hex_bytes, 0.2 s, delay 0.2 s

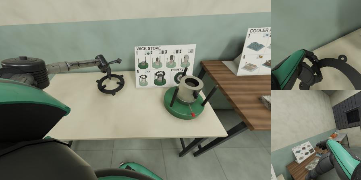R 551 128 -95, -4 43 90, 87 -43 25, 96, tips 15 -12 123, 21 106 124, 4 106 125, -13 107 122, -28 104 102. L -224 519 643, -1 100 2, 27 3 -96, 43, tips 15 -16 124, 24 -73 125, 5 -75 125, -10 -41 57, -21 -40 52. Base. Head 30 43. Camera 598, -3 73 68, 100 4 0

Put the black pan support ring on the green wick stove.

8008008008008008000008008008008008008008008008008008008008008008009E390C6F17FA81494EB6180080080080080080080180E7FD7F47F27F37FA7F17FB800800800800800
